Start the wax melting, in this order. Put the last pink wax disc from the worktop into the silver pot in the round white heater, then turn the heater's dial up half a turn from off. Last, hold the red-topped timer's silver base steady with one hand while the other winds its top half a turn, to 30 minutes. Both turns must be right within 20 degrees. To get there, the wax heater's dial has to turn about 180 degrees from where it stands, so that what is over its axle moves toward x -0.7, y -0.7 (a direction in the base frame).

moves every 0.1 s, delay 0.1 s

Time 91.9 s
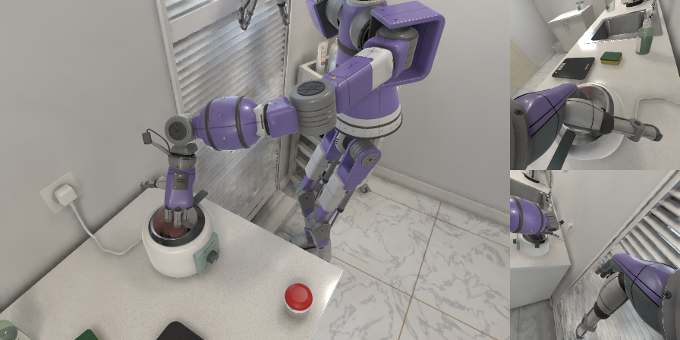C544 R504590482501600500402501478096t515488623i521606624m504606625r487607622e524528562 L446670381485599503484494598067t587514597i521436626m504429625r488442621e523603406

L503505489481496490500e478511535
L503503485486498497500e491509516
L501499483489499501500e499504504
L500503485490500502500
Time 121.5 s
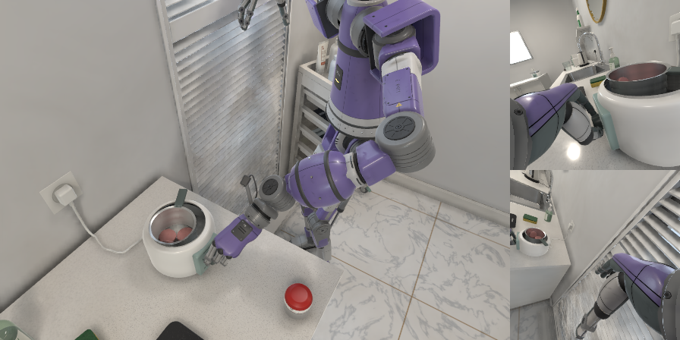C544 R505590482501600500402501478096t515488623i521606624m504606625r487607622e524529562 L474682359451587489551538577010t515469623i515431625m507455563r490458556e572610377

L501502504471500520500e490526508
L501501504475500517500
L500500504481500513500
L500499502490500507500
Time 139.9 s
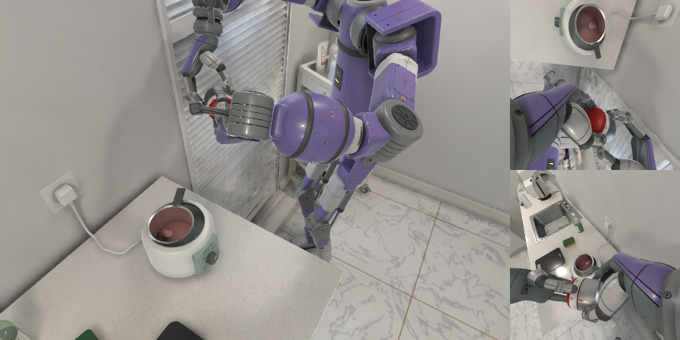C544 R476606414551571452414547479055t515512625i521580625m504582625r488576622e497570514 L479605404475500597508400502053t515481624i521413628m504412625r488415622e562602378

hold
hold
hold
hold
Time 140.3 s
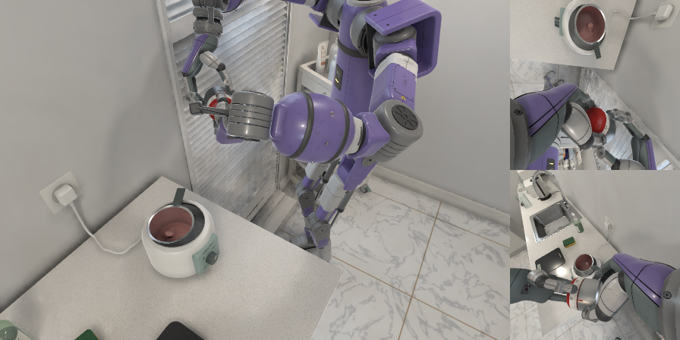C544 R476606414551571452414547479055t515511624i521580625m504582625r488574622e497570514 L479605404475500597508400502053t515481624i521413628m504412625r488415622e562602378

hold
hold
L500500500500500501500
L501500500498500508500e510498497
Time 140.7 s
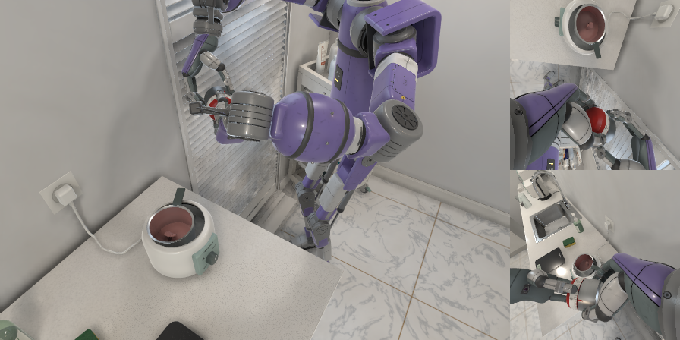C544 R476606414551571452414547479055t515511624i521580625m504582625r488574622e497570514 L479605404475500597508400502053t515481624i521413628m504412625r488415622e562602378

L501499500496500516500
L502499500493500527500
L502500500492500535500
L503500500490500539500t499461486
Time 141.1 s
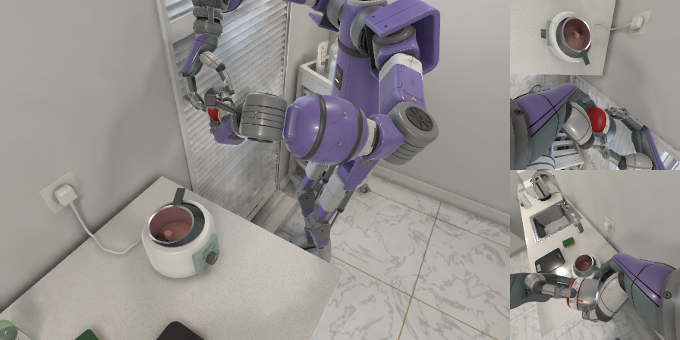C544 R476606414551571452414547479054t515512624i521580625m504582625r488574622e497570514 L479605405475500597540409510053t516481624i521413628m503413625r488415622e573603376

L503500500490500540500
L502500500490500541500
L502501500490500540500
L501501500491499534500
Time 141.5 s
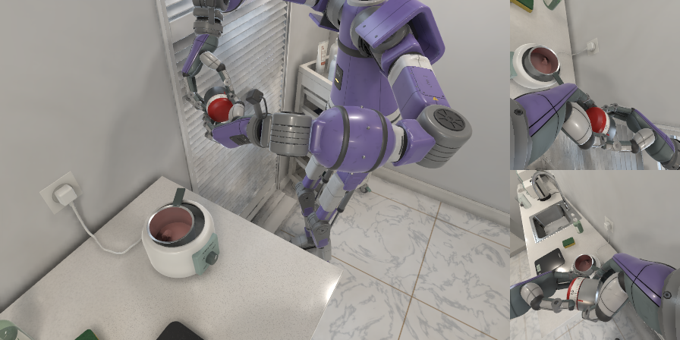C544 R476606414551572452414547479054t515512624i521580625m504582625r488574622e497570514 L480606405476500597582447521053t516481624i521413628m503413625r488415622e586602375

L501501499493499528500e511497500
L500501500494500525500
L500501500494501524500
L500502500494501523500
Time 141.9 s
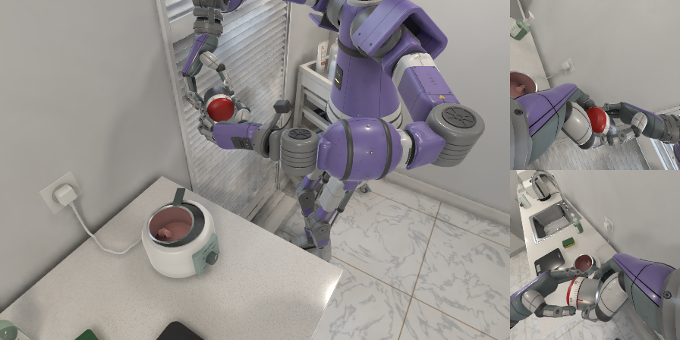C544 R476606414550572452414547479054t515512624i521581625m504582625r488574622e497570514 L480606405475500597595481525053t516481624i521413628m503413625r488415622e589603375

L500502500494500523500e497541507
L500502500494500525500t498461485i499516499m503526494e494551512
L501502500493500531500e484568522
L500501499491501537500e472578534
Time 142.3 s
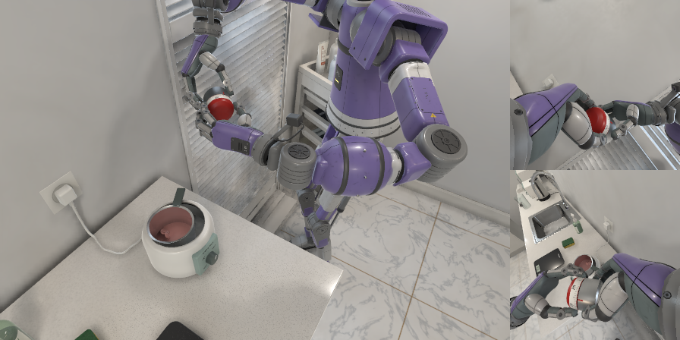C544 R476606414550572452414546479054t515512624i521581625m504582625r488574622e497570514 L480606405475500597595518524053t515482624i521414627m504413625r488415622e587622380

R501500500 L500503499490500540500e457577545
L499504499490500540500e446562550
L498503500490500540500e443540545
L497503501490501539500
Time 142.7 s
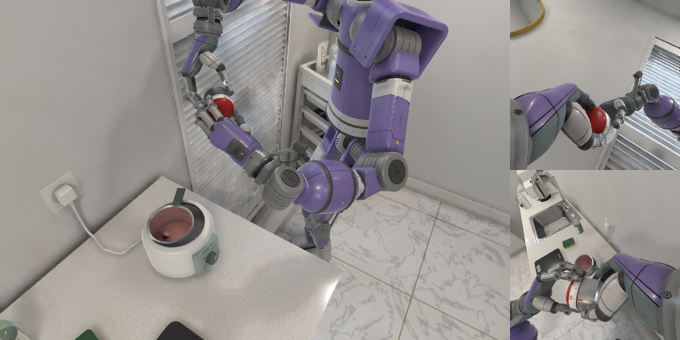C544 R476606413550572451414546479054t516512624i521581625m504582625r488574622e497570514 L481607405475500597570569518053t515482624i521414627m505413625r488415622e568647398

L497503500490501540500
L498502500490501541500
L497501500490500540500
L497501500490500538500
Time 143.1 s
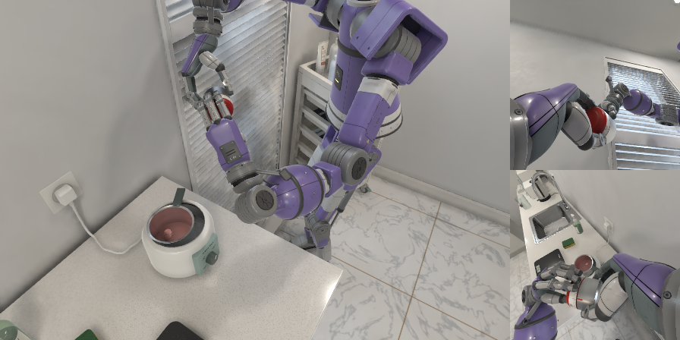C544 R475606414550572451414546479054t517512624i521581625m504582625r488574622e497570514 L480608404474500597523597506053t515482624i521414627m505413625r488415622e550645405

Rt501544487i499470493m501482496 L498500500491501532500
L499500501493501523500
L499499501496501513500
hold
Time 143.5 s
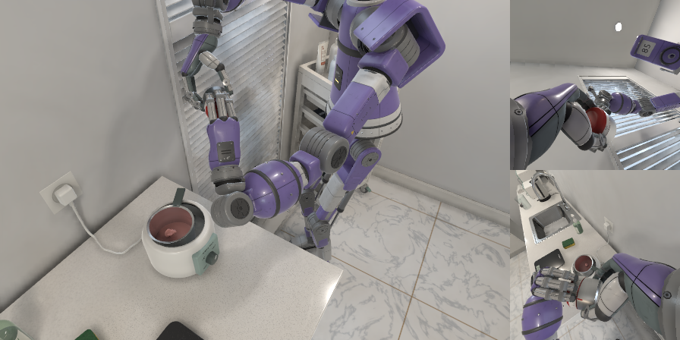C544 R475605414550572451414546479054t517512625i521581625m504582625r488574622e497570514 L479608404474500597490599497053t515482624i522414627m505413625r488415622e539635404

hold
hold
Rt500544487
Lt500460486m500525494
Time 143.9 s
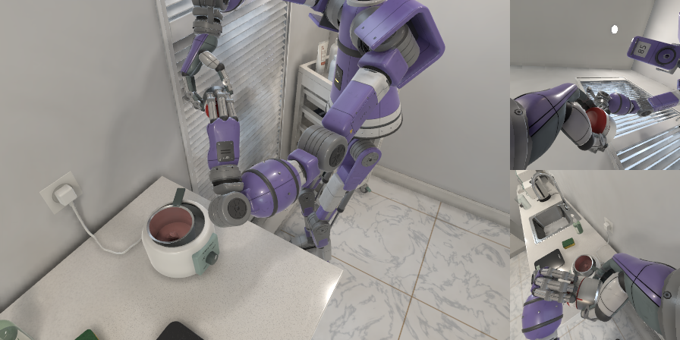C544 R475605414550571451414546479054t517512625i521581625m504582625r488574622e497570514 L479608404475500597489599497053t515482624i522414627m505413625r488415622e539635404

hold
hold
hold
hold
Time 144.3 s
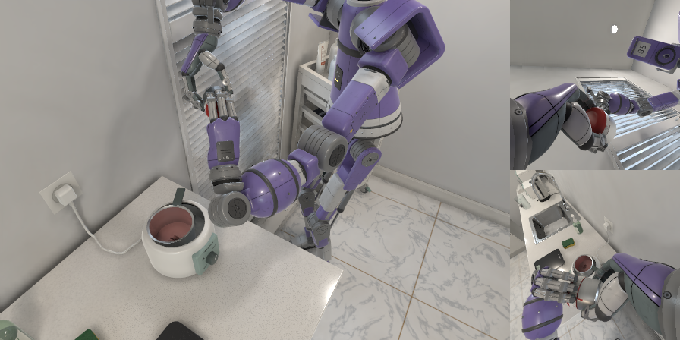C544 R475605414550571451414547479054t517512625i521581625m504582625r488574622e497570514 L479608404475500597489599497053t515482624i521414627m505413625r488415622e539635404

hold
hold
Rt499544487
hold
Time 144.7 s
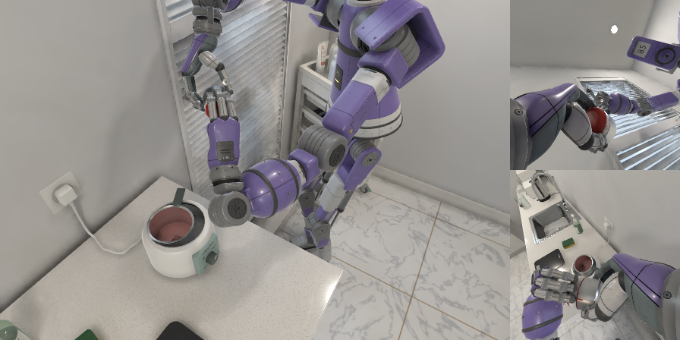C544 R475605414550571451414547479054t517512624i521581625m504582625r488574622e497570514 L479608404475500597489599497053t515482624i521414627m505413625r488415622e539635404

hold
hold
hold
hold
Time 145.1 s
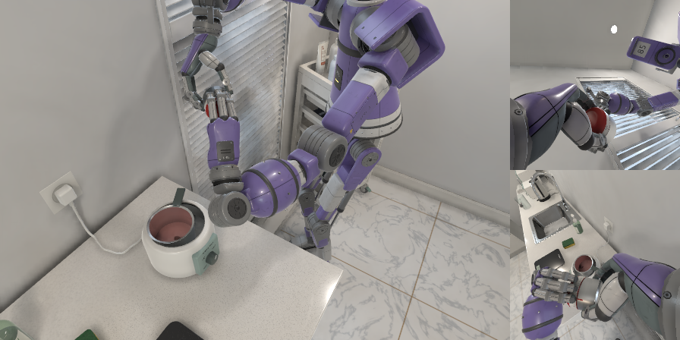C544 R475605414550571451414547479054t516512624i521581625m504582625r488574622e497570514 L479608404475500597489599497053t515482624i521414627m505413625r488415622e539635404

hold
hold
hold
Rt499538490i499474495m501485497
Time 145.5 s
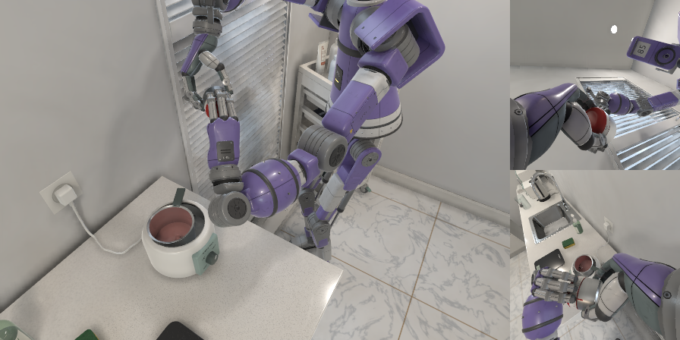C544 R475605414550571451414547480054t516512624i521581625m504582625r488574622e497570514 L479608404475500597489599497053t515482624i521414627m505413625r488415622e539635404

Rt499517498i499489499m501493499
Rt500499500i500501500m499500500
Rt500499500i500501500m500501500r500501500 Lt501460486
Rt499499500i500501500m500502500r500503500
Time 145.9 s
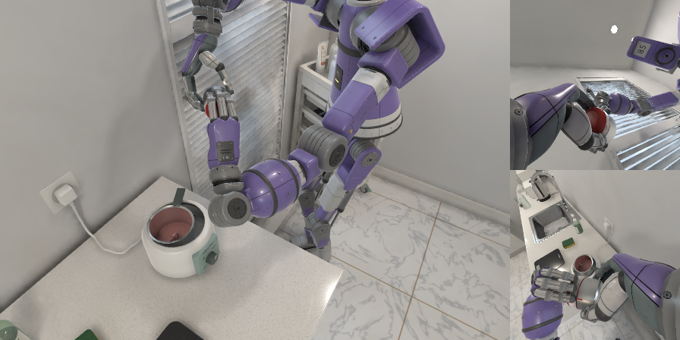C544 R476605414551571452414547479059t517510625i521583625m504583626r488574622e497570514 L479608404475500597489599497053t515482624i521414627m505413625r488415622e539635404

Rt499499500i500501500m500502500r500504500
Rt499496500i500503500m500504500r500506500
Rt499491499i500510500m500509500r500513500
Rt499488499i500516499m500513499r500517500
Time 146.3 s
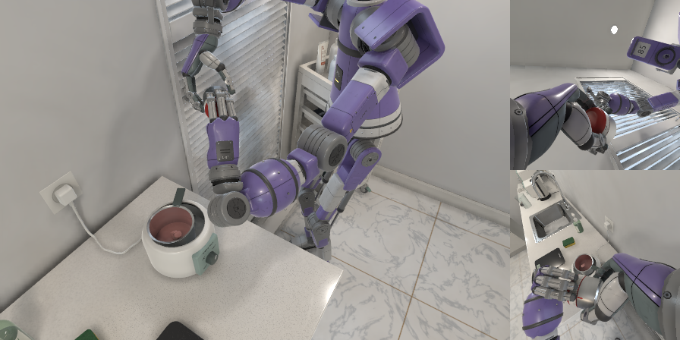C544 R476606414551571452414547479068t516506624i521588626m504588626r488582622e497570514 L479608404475500597489599497053t515482624i521414627m504413625r488415622e538634404

Rt499490500i500513500m500512500r500516500
Ri500504500m500506500
Rt500499500i500497500m500499500
Rt500501500m500498500
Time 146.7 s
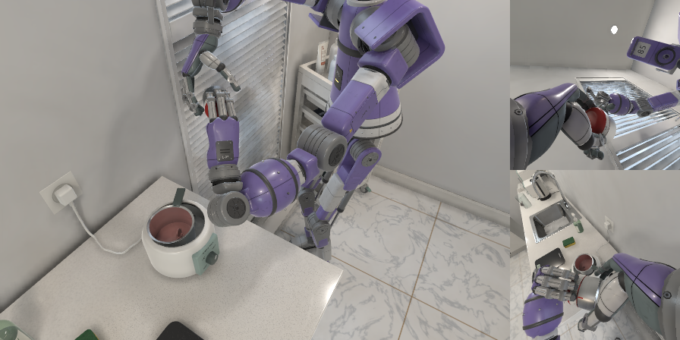C544 R476606414551571452414547479087t515496624i521598626m504598625r488597622e497570514 L479608405475500597489599497053t515482624i521414627m504413625r488415622e538634404

hold
hold
R496494504
R491487509 Lt503460486
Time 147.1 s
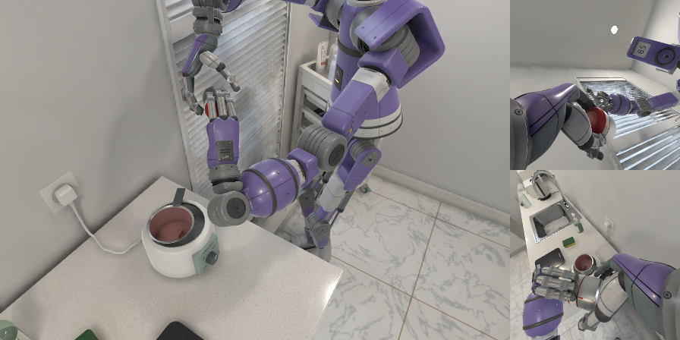C544 R475605414551571452414547479085t515497624i521597625m504597626r488597622e497570514 L479608405475500597489599497053t515482624i521414627m504413625r488415622e538634404

R484478515
R481473518 L500500500
R482474517 L504504494497498497500
R485480513 L510509485493496494500
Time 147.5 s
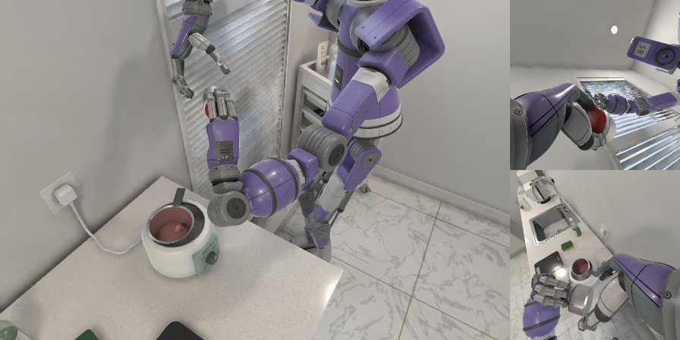C544 R468595421551571452414547479085t515497624i521597625m504597626r488597622e497567516 L480609404474502597490599495053t515482624i521414627m504413625r488415622e539634404

R492488507 L518516473487493489500
L524521465483490486500
L527525460480488484500e539490469
L528526457479488482500e539485469
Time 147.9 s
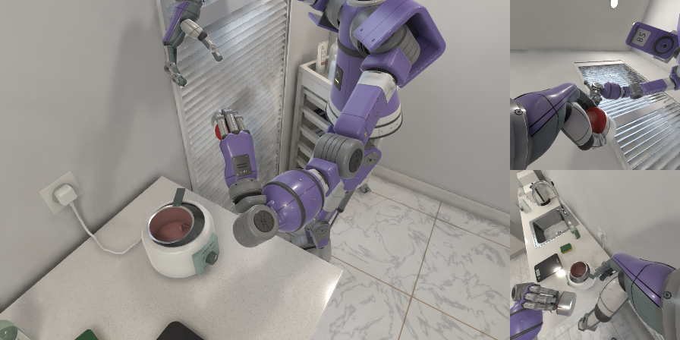C544 R466592423551571452414547479085t515497624i521597625m504597626r488597622e497566516 L488618391465528589510596474053t515482624i521414627m504413625r488415622e551633394

R500500501 L529527456477488481500e536481472
L528528458477488481500
L529527456477487481500
L529528457477487481500
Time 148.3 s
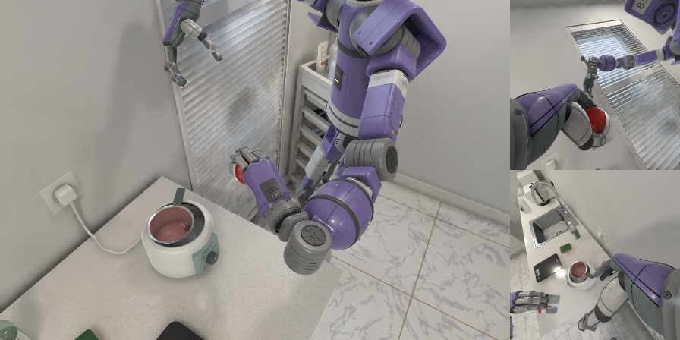C544 R466592423551571452414547479085t515497624i521597625m504597626r488597622e497566517 L499631372464564568541576450053t515482624i521414627m504413625r488415622e565625384

L528529457477487481500
L527529457477487481500
L526529458478488482500
L526530458477488481500
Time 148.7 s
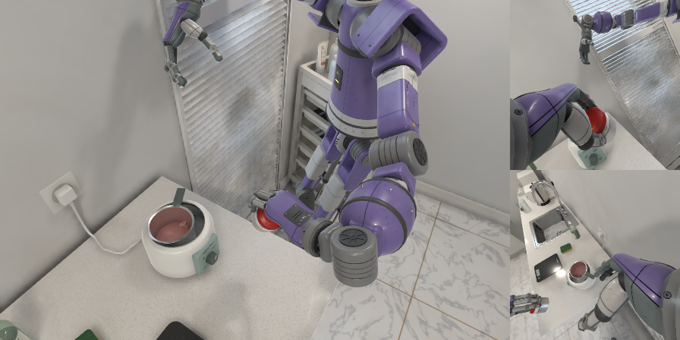C544 R466592423551571452414547479085t515497624i521597625m504597626r488597622e497566517 L511644353475589537568544441053t515482624i521414627m504413625r488415622e575619379

L526531458477487481500
L525532460478488482500
R500500500 L519540469482491486500t504460486i498516499
L513549478487493490500
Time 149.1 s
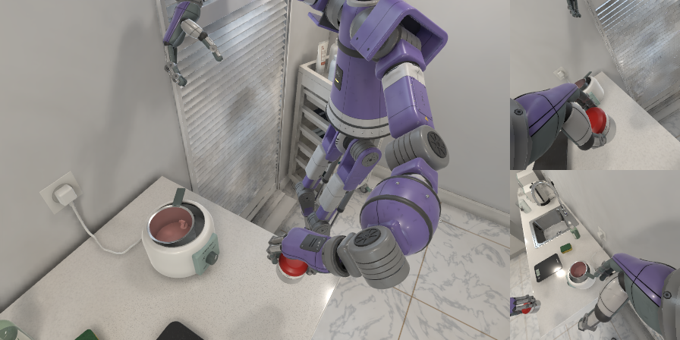C544 R466592423551571452414547479085t515497624i521597625m504597626r488597622e497566517 L522659336495600506583507445053t515482624i521414627m504413625r488415622e581616378

L506552489493496495500
L502547495
L500534500
L499524501500500500500
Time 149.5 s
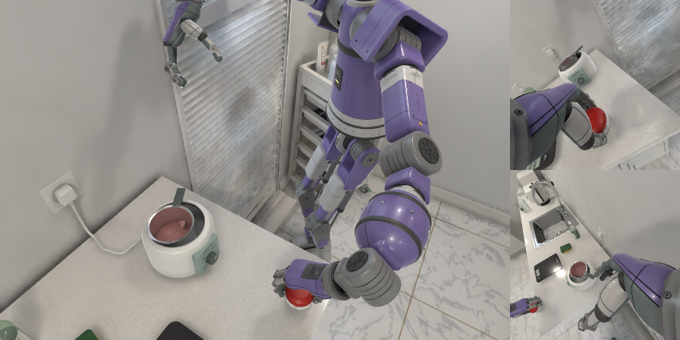C544 R466592423551571452414547479085t515497624i521597625m504597626r488597622e497566516 L524678333500600500586500448053t516482624i521413627m504413625r488415622e578622380

L499513500
hold
L500500500
hold
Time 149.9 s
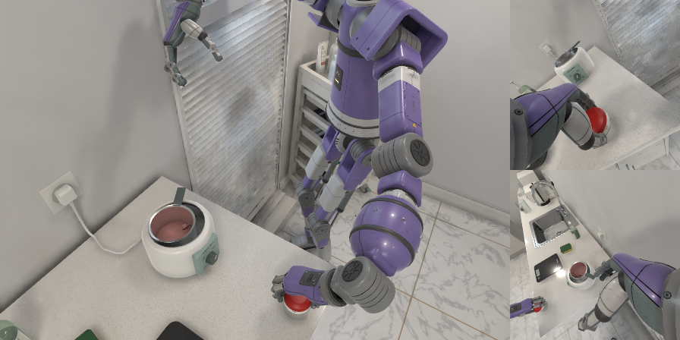C544 R466592423551571452414547479085t515497624i521597625m504597626r488597622e497566516 L524681333500600500586500448053t516482624i521413627m504413625r488415622e576622380

hold
hold
hold
Lt500473493i499510500m501517497
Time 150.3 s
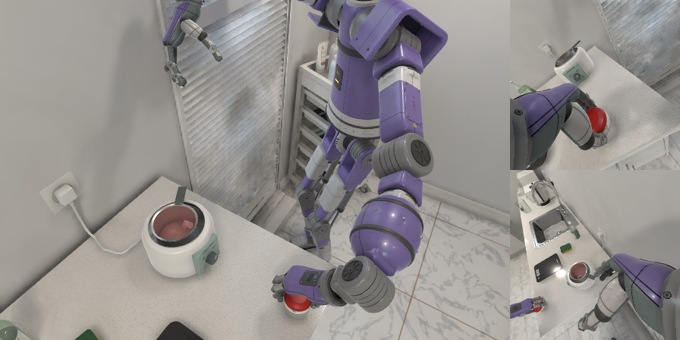C544 R466592423551571452414547479085t515497624i521597625m504597626r488597622e497566516 L524681333500600500586500448053t516482624i521413627m504413625r488415622e576622380

Lt500493499i500502500m500504500
Lt500501500i500499500m500499500r500499500
Lt500501500i500499500m500499500r500498500
Lt500501500i500498501m500498500r500497500
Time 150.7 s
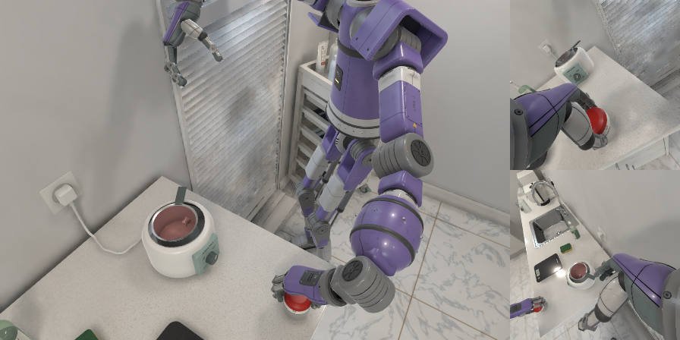C544 R466592423551571452414547479085t515497624i521597625m504597626r488597622e497566516 L524681333500600500586500448058t516484624i521412627m504411625r488414622e576622380

Lt500502500i500498501m500498500r500497500
Lt500508500i500492499m500494500r500493500
Lt499519500i500489498m500489500r500489500
Li500488497m500491500
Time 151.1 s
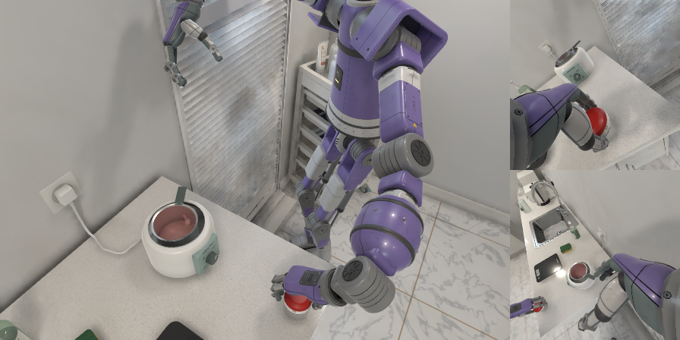C544 R466592423551571452414547479085t515497624i521597625m504597626r488597622e497566516 L524681333500600500586500448073t516493625i521404627m504405626r488407622e576622380

Li500492498m500497500r500496500
Li500495499m500502500
hold
hold
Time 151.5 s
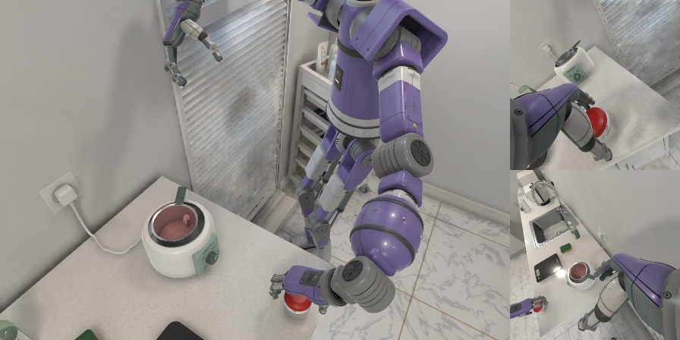C544 R466592423551571452414547479085t515497624i521597625m504597626r488597622e497566516 L524681333500600500586500448089t515504624i521396625m504402626r488402622e576622380

Lt500499500i500501500
L500497500i500501500
L500487500i500502500
L500475500
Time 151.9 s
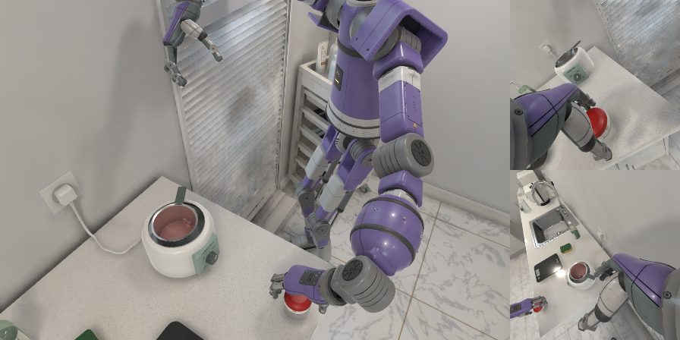C544 R466592423551571452414547479085t515497624i521597625m504597626r488597622e497566516 L524679333500600500586500448086t515503624i521402626m504403626r488402622e577622380

L500464500i500500499e515486494
L501459500i500497498
L500463500i500496498
L500475500
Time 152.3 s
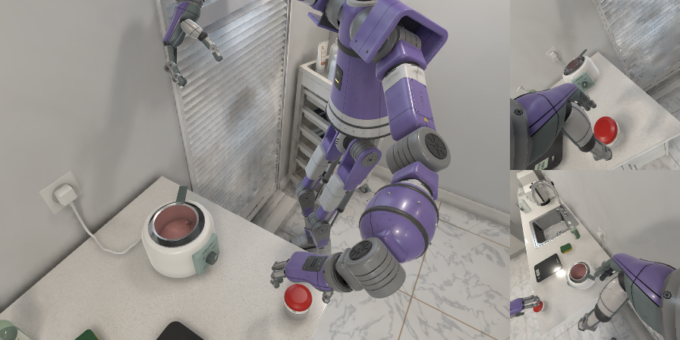C544 R466592423551571452414547479085t515497624i521597625m504597626r488597622e497566516 L524664333500600500586500448084t515503624i521405627m504403626r488402622e582616378

L500488500i501495498
L500496500i501495498
hold
R500500500
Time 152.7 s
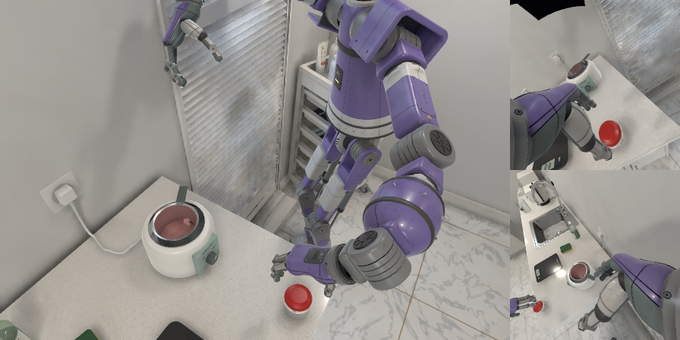C544 R466592423551571452414547479085t515497624i521597625m504597626r488597622e497566516 L524661333500600500586500448084t515503624i521404627m504403626r488402622e583615378

hold
hold
Li500496498
Li500496498
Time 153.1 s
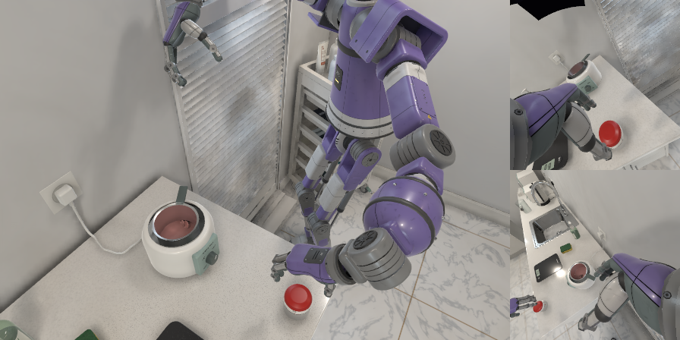C544 R466592423551571452414547479085t515497624i521597625m504597626r488597622e497566516 L524661333500600500586500448084t515503624i521404627m504403626r488402622e583615378

Li500496498
Li500496498
Li500495498
Li500495498
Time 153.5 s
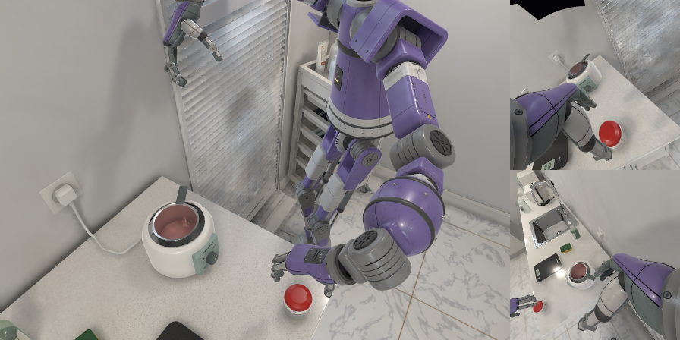C544 R466592423551571452414547479085t515497624i521597625m504597626r488597622e497566516 L524661333500600500586500448084t515503624i521404627m504403626r488402622e583615378

hold
Li500496498
Li500496498
hold
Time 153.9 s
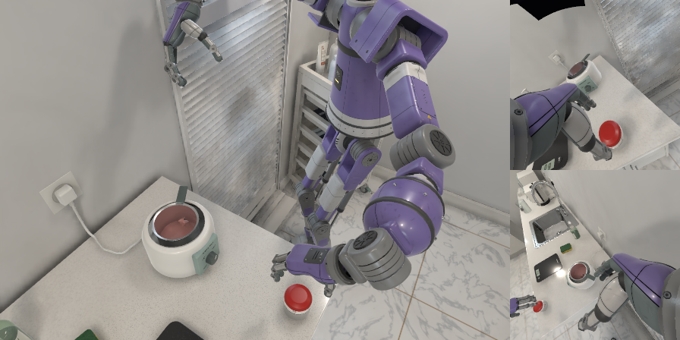C544 R466592423551571452414547479085t515497624i521597625m504597626r488597622e497566516 L524661333500600500586500448084t515503624i521404627m504403626r488402622e582615378

L498499502
L492497509500497501500
L484495518500495501500
L474492530500492502500
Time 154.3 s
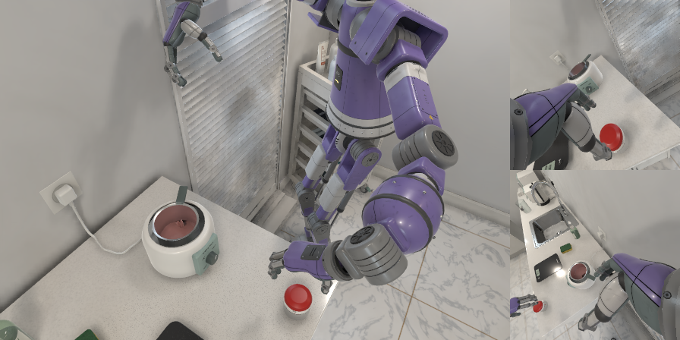C544 R466592423551571452414547479085t515497624i521597625m504597626r488597622e497566516 L521660337499600500587501451084t515503624i521404627m504403626r488402622e586616378

L466488538500489503500
L461486545501487504500
L459486548501486505500
L459487547501487505500
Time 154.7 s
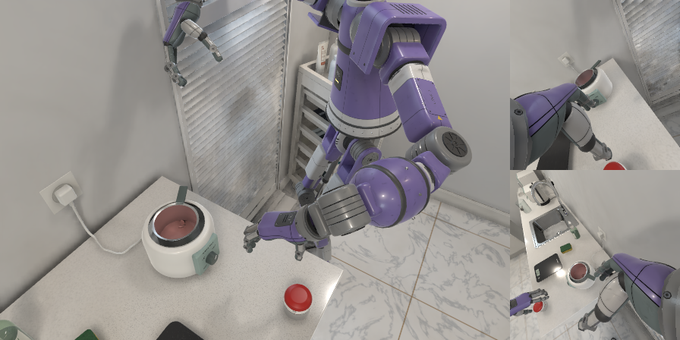C544 R466592423551571452414547479085t515497624i521597625m504597626r488597622e497566516 L506655354495600499594504467084t515503624i521404627m504403626r488402622e592618379

L457487548501487504500
L456491547501486504500
L456497546501485505500
L455502547501485505500
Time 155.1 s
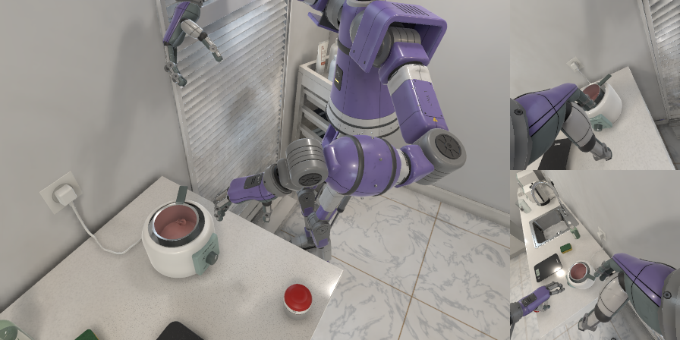C544 R466592423551571452414547479085t515497624i521597625m504597626r488597622e497566516 L488652373490599499599510486084t515503624i521404627m504403626r488402622e588620379

L455503546501486505500
L454504546501486505500
L454504547501485505500
L454504547500485505500
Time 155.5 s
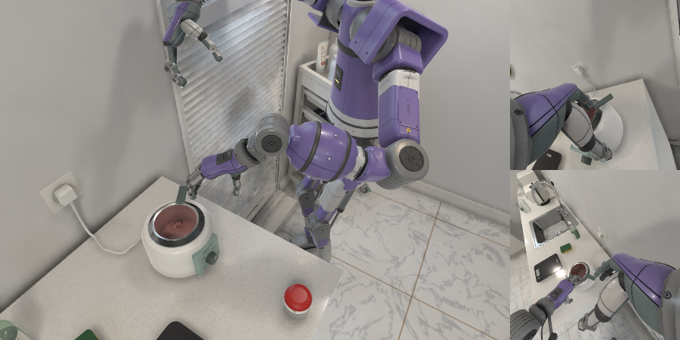C544 R466592423551571452414547479085t515497624i521597625m504597626r488597622e497566516 L469653392484599498599516506084t515503624i521404627m504403626r488402622e572632385

L457506544500486505500
L468518533500489503500
L480529521500493502500
L492532509
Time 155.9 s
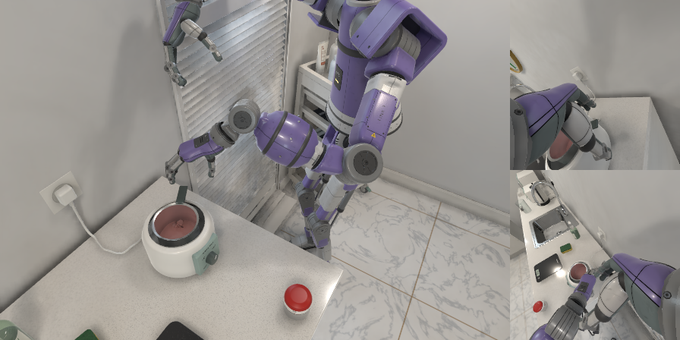C544 R466592423551571452414547479085t515497624i521597625m504597626r488597622e497566516 L455660406481598495595520522084t515503624i521404627m504403626r488402622e558641397

L500526502500499501500
L508515499
L514505498500502500500
L520500496500509500500
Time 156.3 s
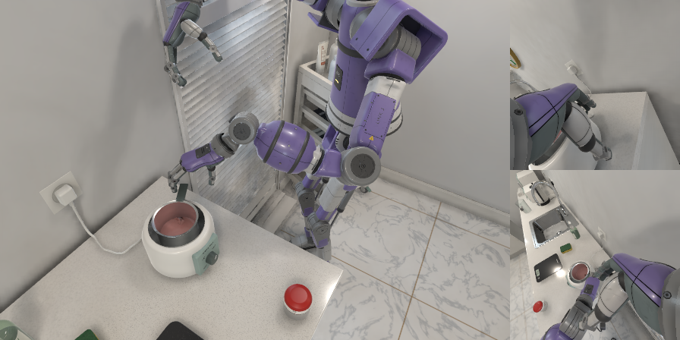C544 R466592423551571452414547479085t515497624i521597625m504597626r488597622e497566516 L458667407480598495595521522084t515503624i521404627m504403626r488402622e562644397

L525500493500516500500
L528501489500521500500
L530500485500524500500
L529500483500525499500
